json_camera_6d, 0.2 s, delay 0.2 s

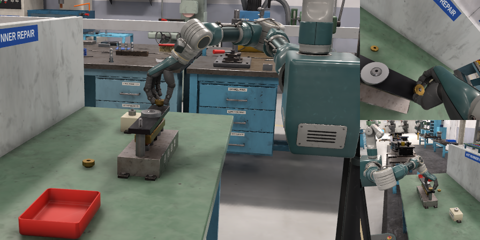R -59 -59 1496, -1 97 23, -95 -8 29, 23, tips 16 29 124, 21 66 125, 4 67 126, -13 61 122, -28 62 109. Base. Camera 450, 2 -97 -24
{"arm": {"position": [-0.059, -0.059, 1.496], "rotation": [-0.305, 0.216, -0.928, -0.952, -0.081, 0.294], "gripper": 0.023, "thumb": [0.016, 0.029, 0.124], "index": [0.021, 0.066, 0.125], "middle": [0.004, 0.067, 0.126], "ring": [-0.013, 0.061, 0.122], "little": [-0.028, 0.062, 0.109]}, "base": [0.000, 0.000, 0.000]}

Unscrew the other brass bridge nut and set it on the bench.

{"arm": {"position": [-0.059, -0.060, 1.497], "rotation": [0.463, 0.212, -0.860, -0.886, 0.087, -0.456], "gripper": 0.008, "thumb": [0.015, 0.049, 0.118], "index": [0.021, 0.055, 0.122], "middle": [0.005, 0.059, 0.123], "ring": [-0.013, 0.062, 0.122], "little": [-0.028, 0.062, 0.109]}, "base": [0.000, 0.000, 0.000]}
